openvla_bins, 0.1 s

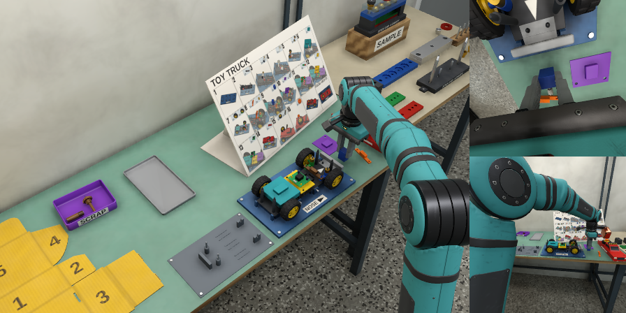R 337 -17 1523, 0 72 69, -64 -53 55, 25. Camera 1098, -1 -72 -70

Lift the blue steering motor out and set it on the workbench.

129 130 130 128 128 128 32
